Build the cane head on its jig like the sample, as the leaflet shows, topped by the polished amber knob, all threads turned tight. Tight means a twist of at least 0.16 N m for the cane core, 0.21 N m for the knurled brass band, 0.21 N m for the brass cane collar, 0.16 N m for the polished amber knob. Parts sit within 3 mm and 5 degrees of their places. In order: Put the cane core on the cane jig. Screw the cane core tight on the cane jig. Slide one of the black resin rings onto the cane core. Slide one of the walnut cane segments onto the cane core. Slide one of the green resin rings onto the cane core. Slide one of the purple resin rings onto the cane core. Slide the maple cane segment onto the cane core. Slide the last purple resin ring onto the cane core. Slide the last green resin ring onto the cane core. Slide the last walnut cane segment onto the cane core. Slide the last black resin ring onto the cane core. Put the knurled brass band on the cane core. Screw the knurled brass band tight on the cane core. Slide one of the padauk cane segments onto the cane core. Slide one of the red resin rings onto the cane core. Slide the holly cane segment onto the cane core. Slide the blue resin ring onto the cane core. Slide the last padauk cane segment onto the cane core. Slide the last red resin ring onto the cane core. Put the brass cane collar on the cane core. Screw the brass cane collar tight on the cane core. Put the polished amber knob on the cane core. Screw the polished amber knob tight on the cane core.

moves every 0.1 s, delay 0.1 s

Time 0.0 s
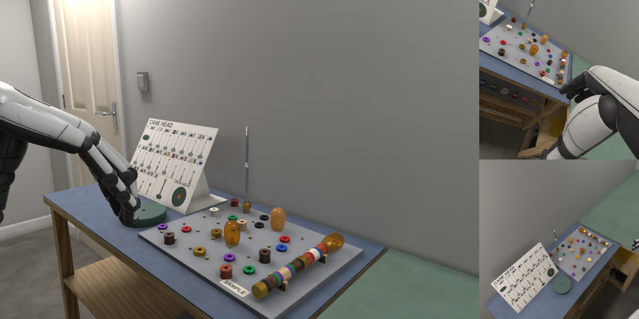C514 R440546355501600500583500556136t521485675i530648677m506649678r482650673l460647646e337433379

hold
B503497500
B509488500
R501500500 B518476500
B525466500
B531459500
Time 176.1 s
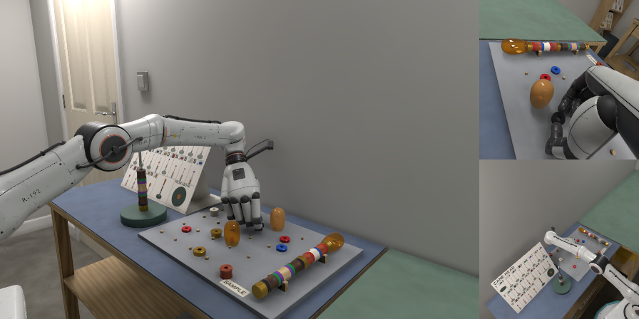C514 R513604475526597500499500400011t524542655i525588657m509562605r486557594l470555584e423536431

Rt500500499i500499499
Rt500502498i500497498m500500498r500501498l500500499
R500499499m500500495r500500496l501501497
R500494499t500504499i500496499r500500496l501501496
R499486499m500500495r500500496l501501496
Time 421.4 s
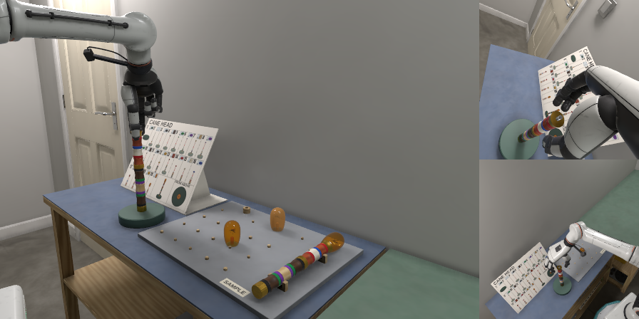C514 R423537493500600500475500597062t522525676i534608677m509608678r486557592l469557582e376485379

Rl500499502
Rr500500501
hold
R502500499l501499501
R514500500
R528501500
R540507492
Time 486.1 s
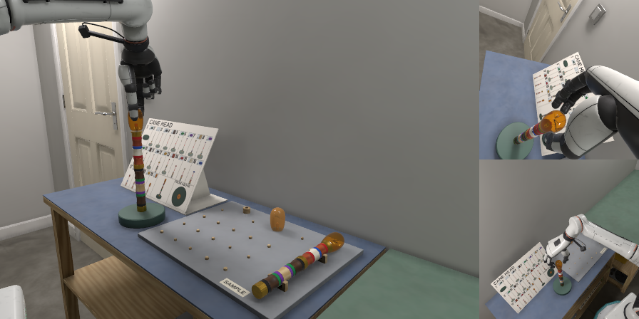C514 R423524493501600500472500596049t521531676i534602678m509602678r486557594l470555584e377486381

R501499498499466502500
R501499498499466502500
R500500499499468502500
R499500499499474501500
R499500499498481501500
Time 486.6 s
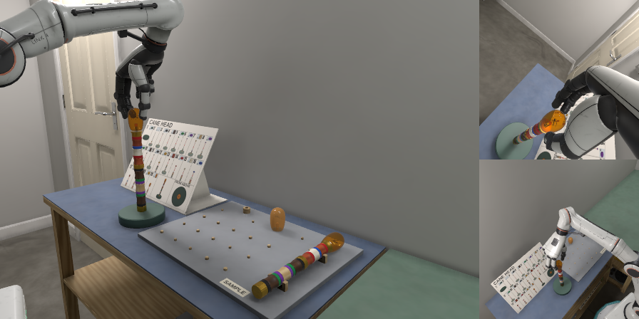C514 R423524493501600501421500562049t521531676i534602678m509602678r486557594l470555584e391492397

R499499498498490501500
hold
R500499498499500501500
hold
Rt500502501i500496500m500497500
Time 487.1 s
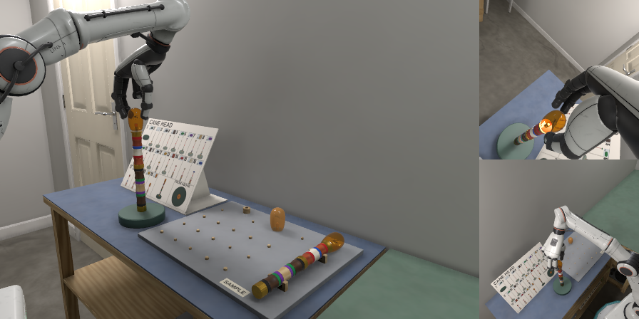C514 R423524493500600500414500551049t521531676i534602678m509602678r486557594l470555584e395495404

Rt500504501i500494500m500495500
Rt500504500i500494500m500495500
R500499498500501500500t500506500i500494500m500495500
Rt500506500i500494500m500495500
R500499498500502500500i500498500m500495500
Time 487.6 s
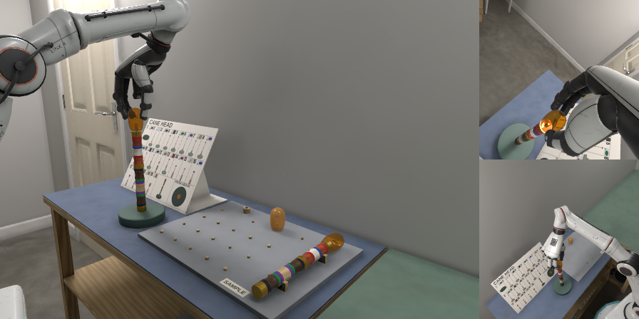C514 R423524493500600500415500552038t521537677i534595679m509596678r486557594l470555584e395495404

R500499499500504500500t500502499i500497499m500499499
R500499499500509500500t501506498i499495499m500498499r500500498l501500499
R500500499500515500500t501511497i499493498m500496498r500500496l501501496
R500499498501524499500t501512497m500495498r500500496
R500499499501531499500t501512497i499493498m500494498r500500496l501501496
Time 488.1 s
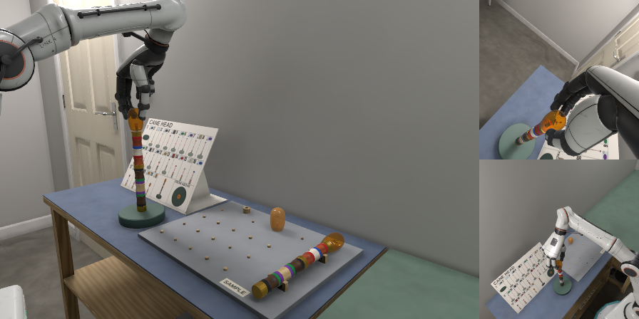C514 R423524493499600498426500567035t521538677i534593678m509594678r486557591l470556582e393493400

R500499499501534499500r500500496l501501496
R500499499501535498500r500500496
R500499499502535498500m499495499r500501496l500501497
R500499498502533498500r500501496l500500497
R499500498501532498500
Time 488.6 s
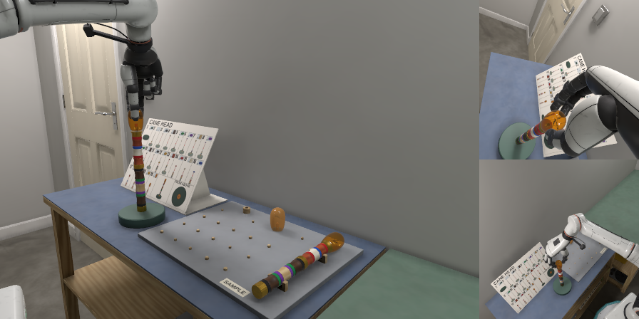C514 R423524493498600499482501598035t521537676i534593678m509593677r486557585l470558577e379486383

R499500498501530498500t502513498r499501496l500501497
R500500498500530498500
R500500499500529498500
R500500499500529498500t502512497r500502498l500501499
R499500498500529498500
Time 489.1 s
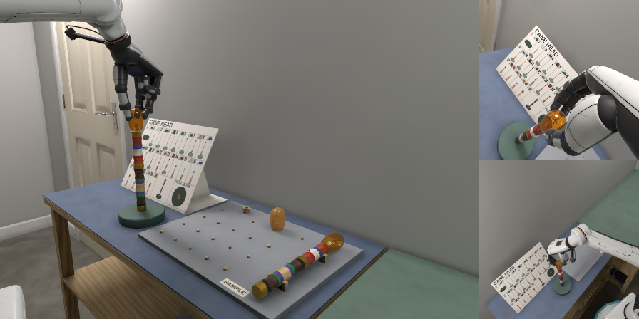C514 R423524493499600500539501592034t521538677i534593678m509594678r486558581l469559573e370485372

R499500499500531498500
R500500499499534499500
R500500499499538499500
R499499499499543499500
R499499499498543499500
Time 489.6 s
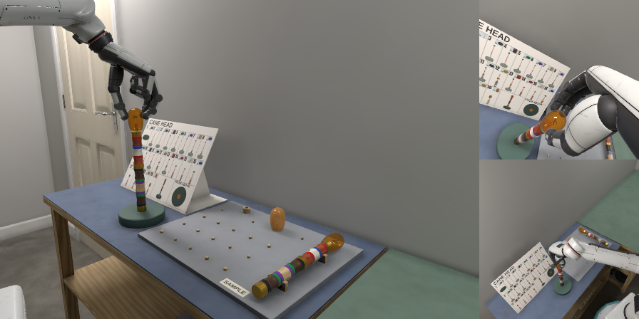C514 R423524493499600501588500548034t521538676i534593678m509594678r486560580l469559573e370485373

R499499500498541500500
R499499500498538500500
R500499499498535500500
R500499499498527501500
R499499500498518501500
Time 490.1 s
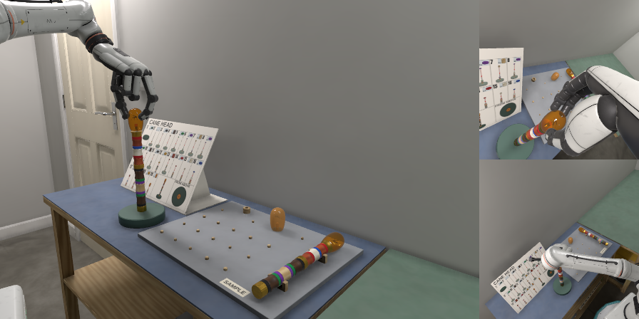C514 R423524493501600502597500477034t521538676i534593678m509594678r486560580l469559573e373488395

R499499499498510501500
hold
hold
Rt502509499i499494499m500496499r499501500
R499499499499499500500t501503500i500498500m500499500r500501500
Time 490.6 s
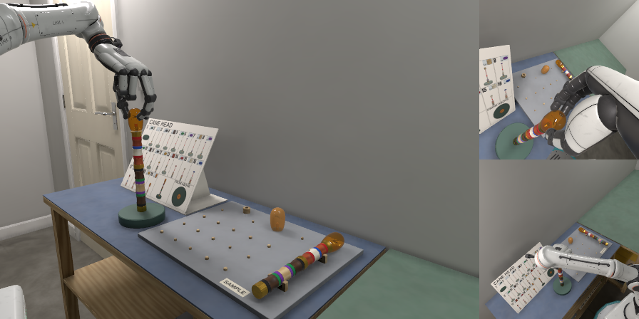C514 R423524493500600500593500464034t521538676i534594678m509594678r486560580l469559573e374491403

Rt500499500i500501500m500501500r500499500
R500499499500498500500i500501500m500501500r500499500
R500499498501496500500t500498499i500502499m500502499
R500499498501494500500t500497500i500502500m500502500
R499499498500488501500t500494500i500507500m500506500r500500502l500499502
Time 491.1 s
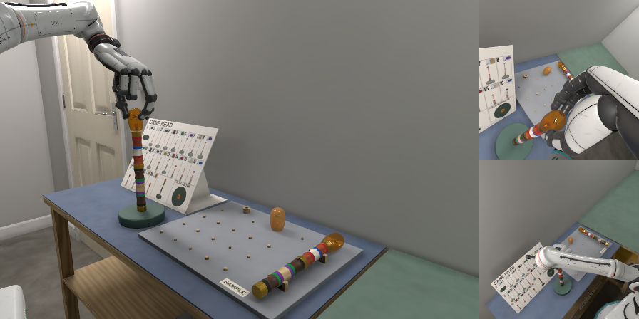C514 R423524493500600500595500469039t521536676i534596678m509597678r486559580l469559573e374490402

R500499498500481501500t500495500m500505500r500497504l500500504
R501499498501473500500t500497500i499504500r500498508l501497507
R500499498501466500500r500499506l501499504
R500499498501461500500r500500504l501496505
R500498498502458500500r500500503l501498504
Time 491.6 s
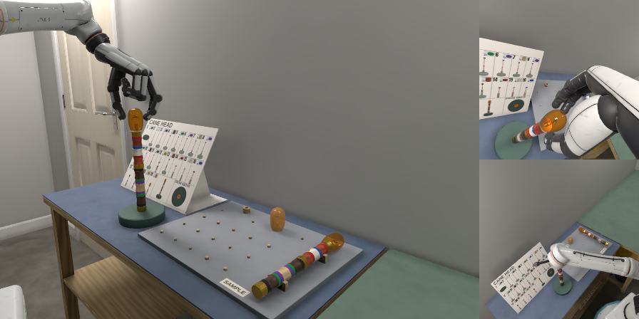C514 R423525493499600498598501517050t521531676i534602678m509602678r486557587l469557579e373486388

R500498498502458501500r500500503l501498504
R500498498503459501500r500500503
R501499498503464501500r500500503l500501502
R501498498503468500500r500500503
R501498498502470500500
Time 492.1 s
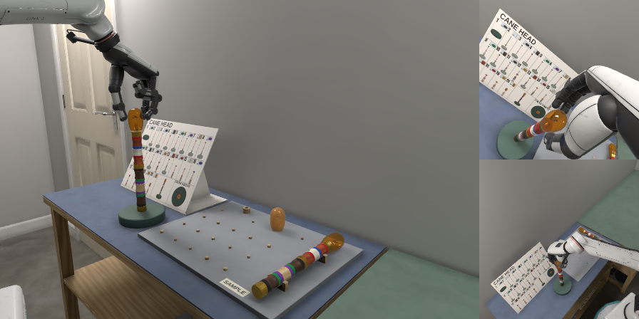C514 R423524493500600498560502580050t521531676i533602678m509602678r486557592l470555584e370485372

R501498498502471501500
R502499499502472501500
R502499499501471501500
R501499499501471501500
R501499499501470502500
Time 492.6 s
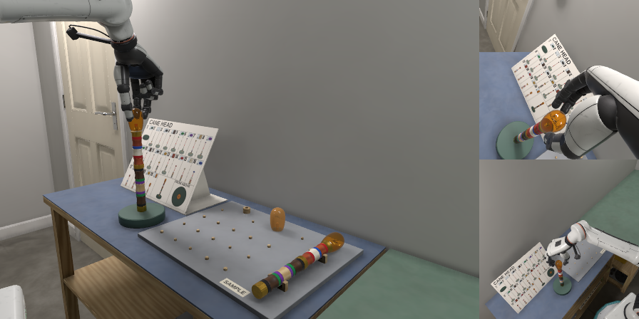C514 R423524493501600499507501600050t521531676i533602678m509602678r486557594l470556584e372485374

R501499499500469502500
R501500500500468501500
R501500499500467501500
R501499498500466502500
R501499498499466502500
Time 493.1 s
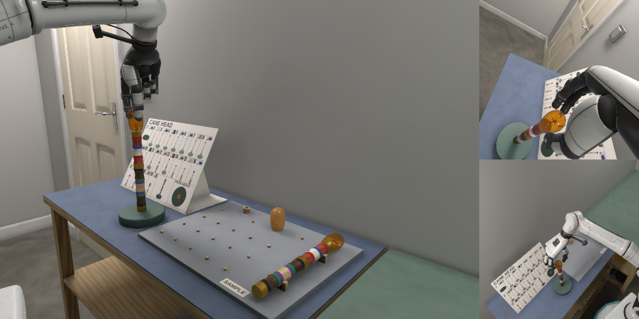C514 R424524493501600501449500586050t521531676i533602678m509602678r486557594l470556584e382487387

R500500499499467502500
R500500499499474502500
R500499499498482501500
R499499498498490501500
hold
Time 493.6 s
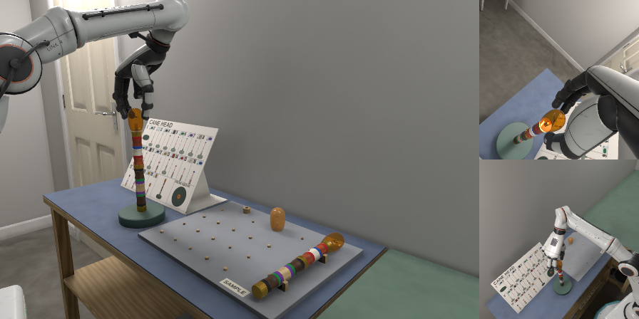C514 R424524493501600501415500552050t521531676i533602678m509602678r486557594l470556584e394495402

hold
hold
Rt500505500i500493500m500495500
hold
R499499499500501500500i500493500m500495500
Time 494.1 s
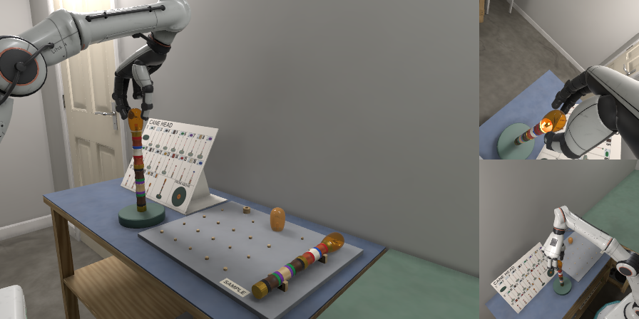C514 R424524493500600500414500551045t521533676i533599679m509600678r486557594l470556584e396496404

Rt500504500i500493499m500495499
R500498498500502500500i500493499m500495499
R500499498500504500500t500504500i500498500m500495500
R500499498500509500500t500499500m500496501
R500499498501515499500t501503499i499497499m501500500
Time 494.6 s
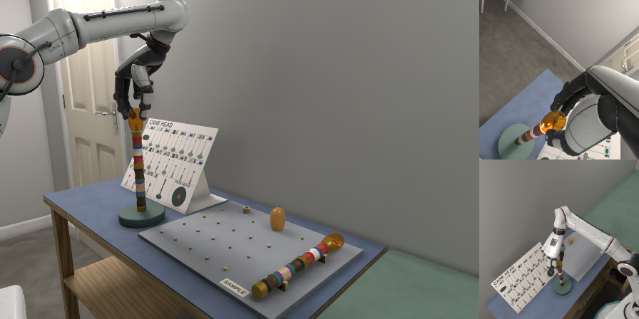C514 R423524493499600499417500556035t521537677i534593679m509593678r486557594l470556584e395495403

R501499498501524499500t501507498i499495498m500499498r500501497l501500497
R501499498501532499500t501512498i499493498m500497498r500500496l501501496
R500499499501535499500t501511498r500500496
R500499499501535499500m500496499r500500496l501501496
R500499498501535498500r500500496
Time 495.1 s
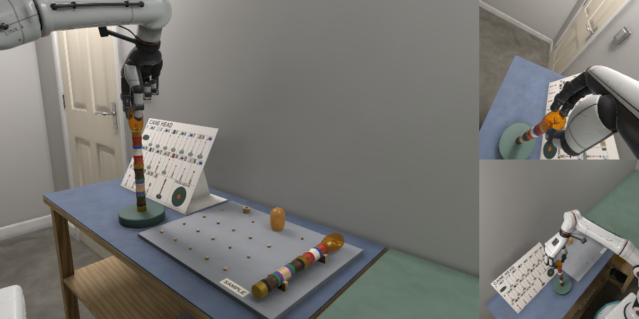C514 R423524494499600498456501590033t521538676i534592678m509593677r486557590l470557581e384488390

R500499498501534498500r499500496l500501497
R499500498502532498500r499501496l500501497
R499500498501531498500
R499500498501530498500t502510498r500501496l500501497
R500500498501530498500
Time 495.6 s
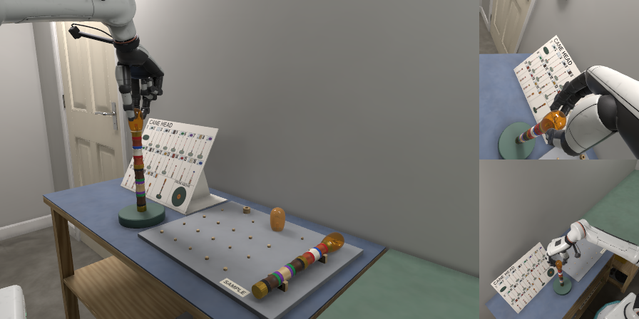C514 R423524493499600499517501599033t520539676i534592678m509593677r486558584l470558576e373485375

R500499498500529498500r500501497l500501497
R499500499499530498500
R499500499500532498500r500502498
R499500498500534499500
R499500498499538499500
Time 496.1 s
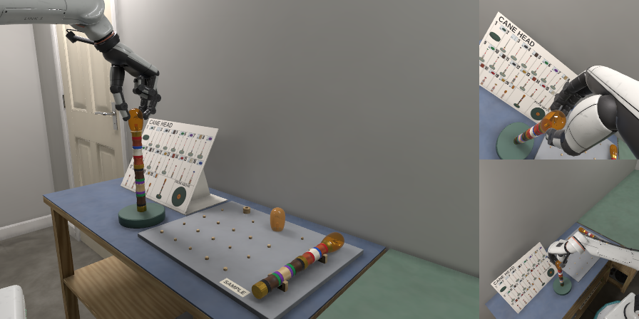C514 R423524493499600500569500572033t521539676i534593678m509593678r486559580l469559573e370485371

R499499499499542499500t502509498m500495498r499502499
R499499499499543499500
R499499500498541499500
R499499500498539500500
R499499500498535500500
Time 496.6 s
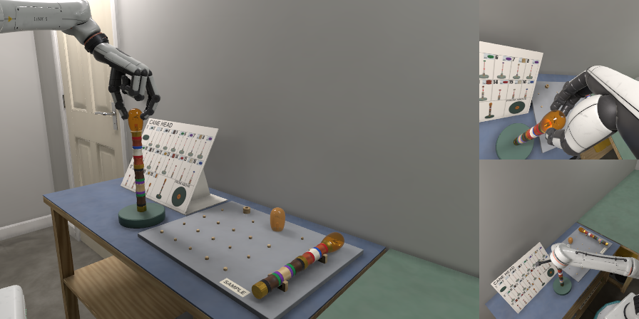C514 R423524493500600501600500502033t522539676i534593678m509593677r485561579l469559572e372486385

R499499499498528500500
R499499499498519500500
R499499499498509501500
R499499499499503501500
hold
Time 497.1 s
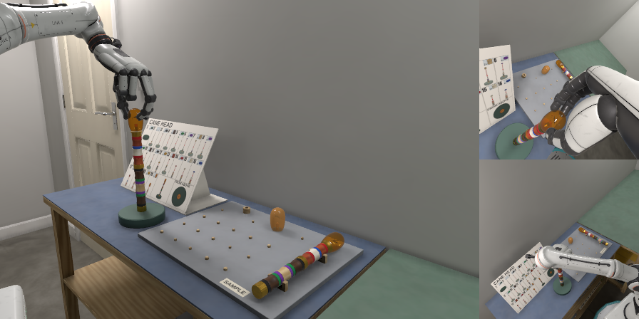C514 R423524493500600500594500465033t521539676i534593678m509593678r485561579l469559572e374491402

hold
Rt501506499i499494499m499496499
R499499499500499500500t500502500i500498500m500499500
Rt500499500i500501500m500501500
R499499499500498500500t500499500i500501500
R499499499500496500500t500498500i500502500m500502500
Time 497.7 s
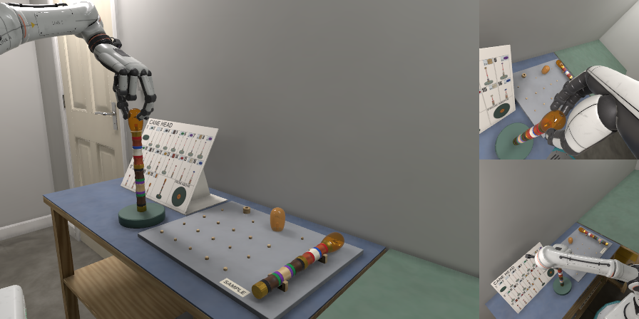C514 R423524493500600500594500465035t521538677i534595679m509595678r485561579l469559572e374491402

R499499498500493500500t500497500i500502500m500502500
R500499498500488500500t500494500i500507500m500506500r500499502l500499502
R500499498500481501500i499506499m500506500l500500504
R500499497500472501500m500504500r500497508l500499505
R500499497501464500500i500501499r500498505l501497508
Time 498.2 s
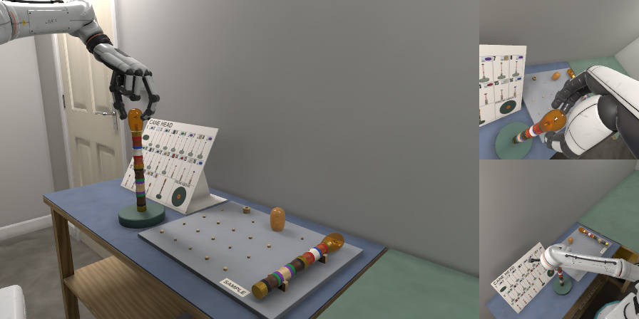C514 R422525493499600498599501490048t521532676i534602678m509601678r486560582l468559575e373488396

R500499497502459500500t500499500r500498509
R500499498502457501500r500499507l501499503
R500499498502457501500r500499506l501500502
R501498498503459500500l501500502
R501498497503463500500
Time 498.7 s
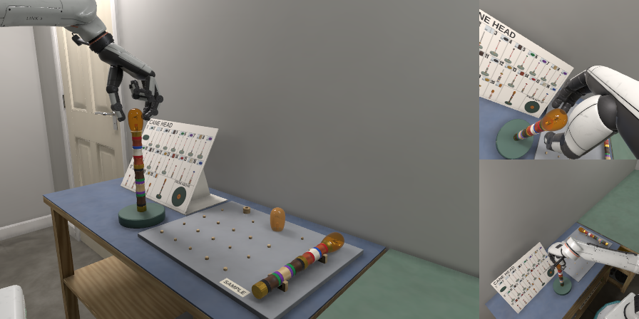C514 R422525493500600497577502564049t521532676i534602678m509602678r486557593l469556582e371485375

R501498497503466501500l501500502
R501499498503469501500
R502499499502470501500
R502500499501470501500
R502499499501470501500
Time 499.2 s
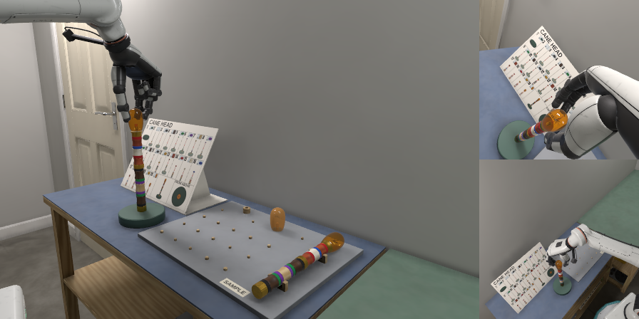C514 R423525493501600499524501597049t521531676i534602678m509602678r486557594l470556585e370485372

R501499498501469502500
R501499498501468502500
R501500499500472501500
R501499499500478501500
R500499499500488502500
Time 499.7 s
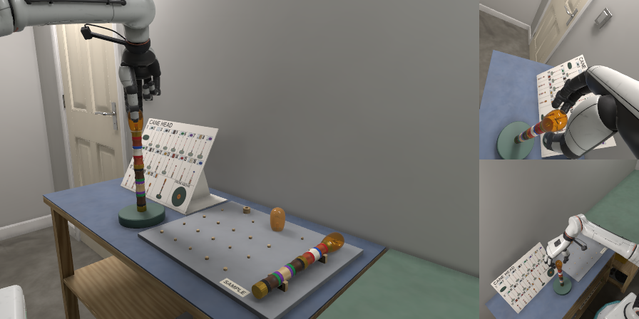C514 R423525493501600500468501595049t521531676i534602678m509602678r486557594l470556585e378486381

hold
hold
hold
R501499499t500505500i499496500m500495500
R502499500
Rm500495500
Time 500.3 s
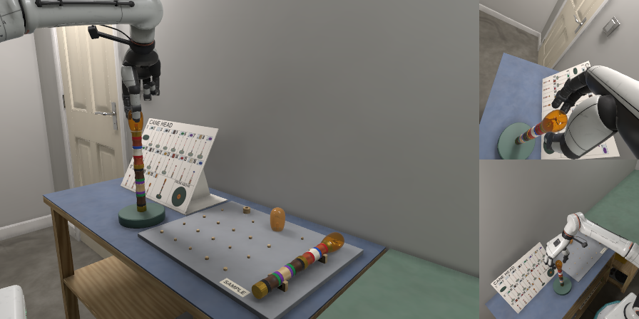C514 R423525493500600500462500593048t521532676i534601678m509601678r486557594l470556585e380487385

R500499499500501500500t500504500i500497500m500495500
Ri500497500m500495500
Rt500503500i500497500m500499500
Rt500499500i500497500
Ri500496500
R500499498500501500500t500504499i500499500m500496499
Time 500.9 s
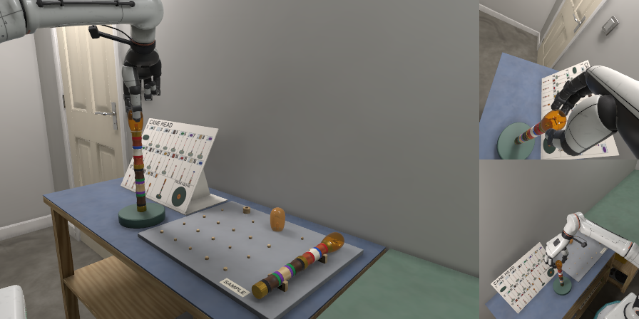C514 R423525493500600500463500593037t521538677i533596678m509595678r486557594l470556585e380487385

Rt501513498i500496499m500493498r500501496l500500497
Rt502520495i499493498m500489496r500500496l501500496
R500499498500501500500t502519495i499492498r500500496
R500499499500507500500t502519495i499491498m499488496r500500496l501501496
R500499499500513499500r500500496
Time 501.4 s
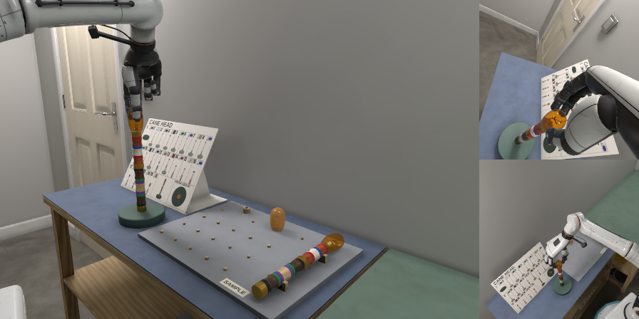C514 R424525493500600499464500593033t521540676i534595678m509594678r486557590l470556581e380487385

R499499498500515499500r500501496l501501497
R499499498501516499500r500501496l500501497
R500499498501516499500
R500499498500516499500r500501496l500501497
R500499499500516500500
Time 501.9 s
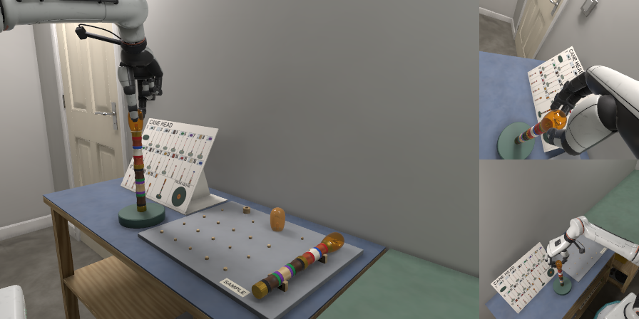C514 R423525493500600500491500600032t519540676i534594678m509594678r486558584l470558576e375485378

R500499499500515499500t506518495i498492498r499501497l500501497
R500499498500509499500
Rt508519495r499502498
hold
R500499499500501500500
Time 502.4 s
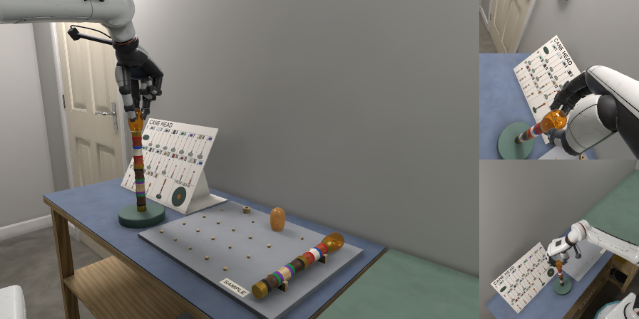C514 R423525493500600500511501599031t518541676i534593678m509593678r485559580l469559573e372485374

hold
hold
R500499498500506499500t509519495r500501499
R500499498500511499500
R500499498500512500500
R500499499500511500500
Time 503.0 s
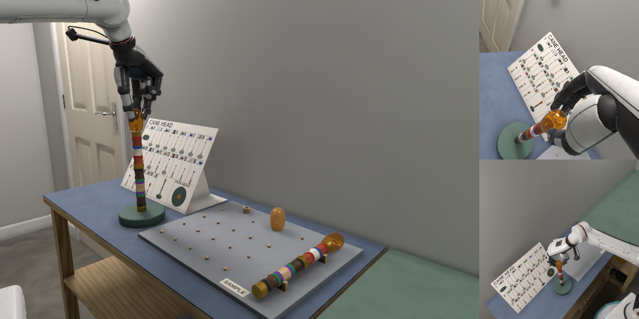C514 R423525493500600500521500598031t518541676i534593678m509593678r486561579l469559572e371485373

R500499499500507499500t510519495i498491497
hold
R500499498500501500500
hold
R500499499500502500500
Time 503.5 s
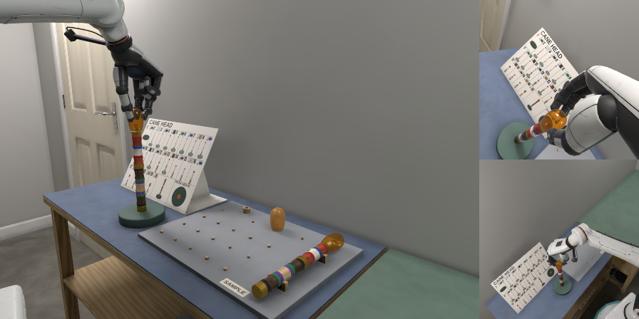C514 R423525493500600500528500596031t518541676i534593677m509593678r486561579l469559572e370485372

R500499499500506500500t511519495i497491498
R500499499500510500500
R499499498500512500500
R499499499500512499500
R499499499500508499500t514519495
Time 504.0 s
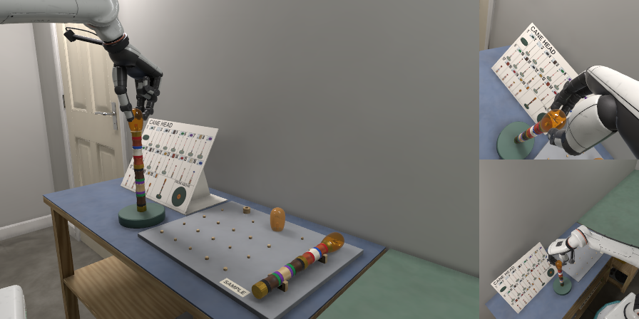C514 R423525493499600500540500591031t517541676i534594678m509593678r486561579l469559572e370485371

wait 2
Rt512514497i498493498m500492497
Rt504505499i499498499m500497499
Rt500499500i500501500m500501500
Rt500499500i500501500m500501500
Rt501498500i500502500m500502500
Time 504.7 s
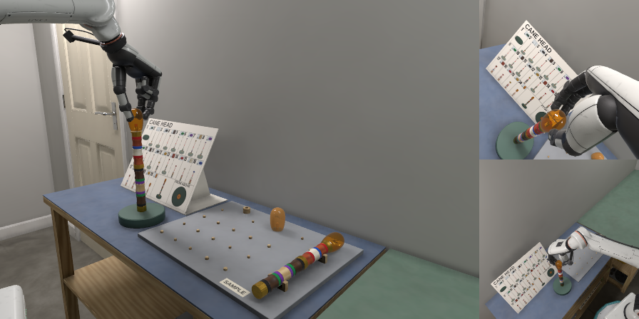C514 R423525493500600500544500590034t515540676i534595678m509594678r486561579l469559572e369485370

Rt501498500i500502500m500502500
Rt502494500i500506500m500506500r500499502l500499502
Rt503489500i500511500m500513499r501496504
Rt504484501i500516501m500515500r500497509l501497507
Rt503482501i500517501m500516500r500499506l501499505
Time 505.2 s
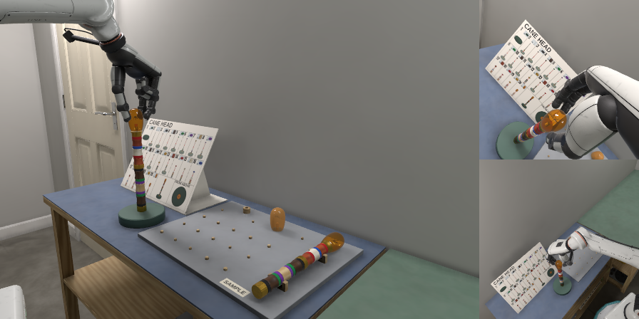C514 R423525493500600500545500589052t518531676i534604678m509604678r486558582l468558574e369485370

Rt502482500i500518500m500516500r500500504l502497505
Rt501483500i500516500m500515500r500500503l501498504
Rt501489500i500509500l501498504
Ri500503500m500505500r500500503
Rr500500503l500501502
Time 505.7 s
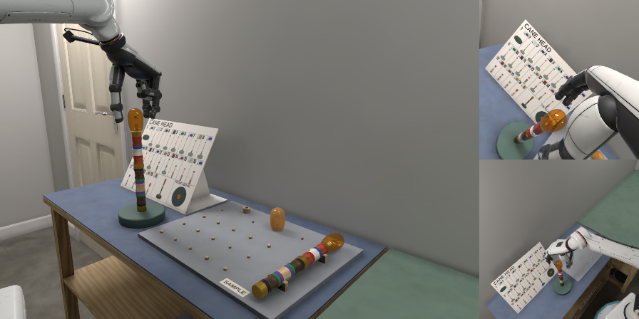C514 R423525493500600500545500589099t521506677i534628679m509626678r486557590l470554582e369485370

Rr500500503
Rr500500503l500501502
hold
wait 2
R500498499
R500488499
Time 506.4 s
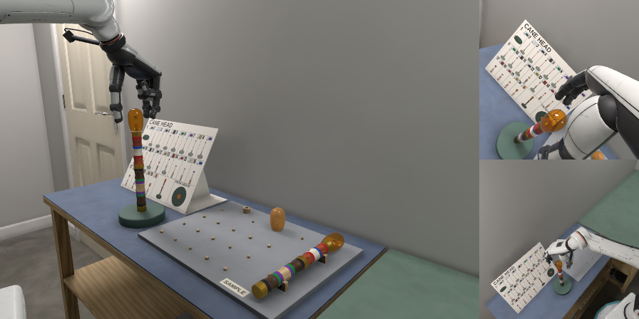C514 R423525493500600500545500589100t521505677i534627678m509627678r486557594l470555585e369485370

R500476498
R497471492
R492472484
R484479470
R478486457
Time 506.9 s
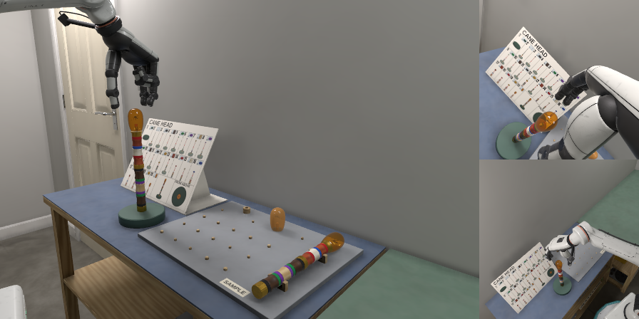C514 R421514490500600500545500589100t521506677i534627678m509627678r486557594l470555585e369485370

R474489450
R474490450
R479492460
R485495471
R492498485
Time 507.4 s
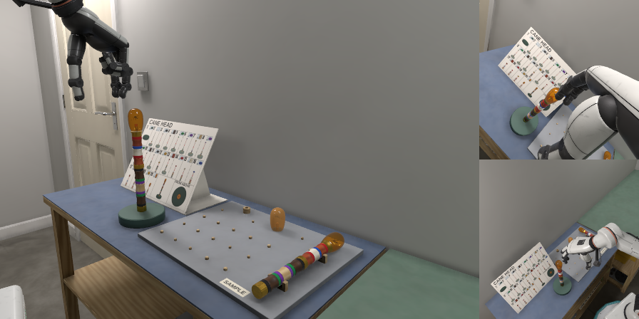C514 R409507466501600501545498589100t521506677i534627678m509627678r486557594l470555585e359488348

hold
hold
hold
R501500499
hold
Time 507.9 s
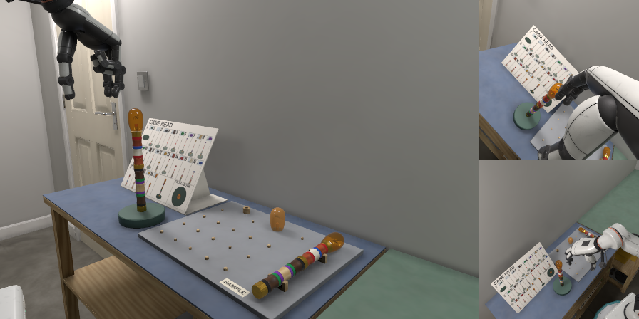C514 R407507462500600500545500589100t521506677i534627678m509627678r486557594l470555585e358489346

hold
hold
hold
hold
hold
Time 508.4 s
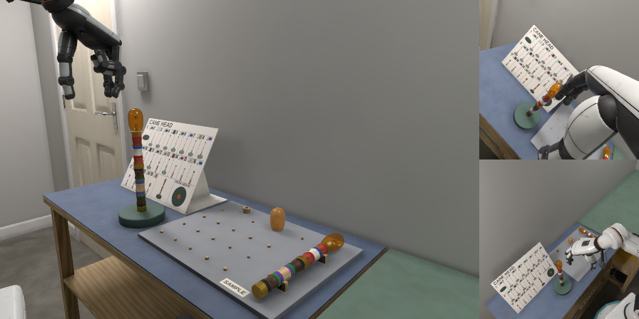C514 R407507462500600500545500589100t521506677i534627678m509627678r486557594l470555585e358489346

hold
hold
hold
hold
hold
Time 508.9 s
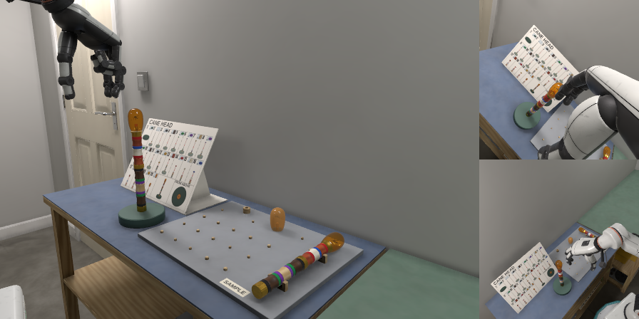C514 R407507462500600500545500589100t521506677i534627678m509627678r486557594l470555585e358489346

done
